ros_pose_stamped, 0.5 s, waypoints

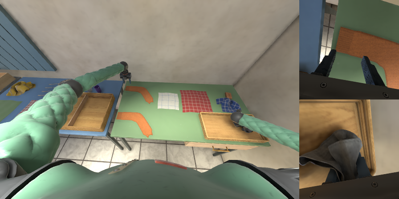R 483 -831 849, -4 -77 -64, -3 -64 77, 25. L 970 246 901, 0 0 -100, -5 -100 0, 56. Base. Head 0 52. Camera 139 -5 1668, 61 0 -79, 0 -100 0
right_pose: {position: {x: 0.4831, y: -0.8312, z: 0.8492}, orientation: {x: 0.905, y: -0.022, z: -0.011, w: 0.424}}
right_gripper: {position: 0.0253}
left_pose: {position: {x: 0.9698, y: 0.2463, z: 0.9014}, orientation: {x: -1.000, y: 0.024, z: -0.001, w: 0.002}}
left_gripper: {position: 0.0556}
base: {forward: 0.0000, left: 0.0000, turn_left: 0.000}
head: {pan: 0.000, tilt: 0.907}

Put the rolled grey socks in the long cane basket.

right_pose: {position: {x: 0.4829, y: -0.8340, z: 0.8418}, orientation: {x: 0.897, y: -0.021, z: -0.011, w: 0.441}}
right_gripper: {position: 0.0224}
left_pose: {position: {x: 0.9698, y: 0.2465, z: 0.9015}, orientation: {x: -1.000, y: 0.024, z: -0.001, w: 0.002}}
base: {forward: 0.0000, left: 0.0001, turn_left: 0.000}
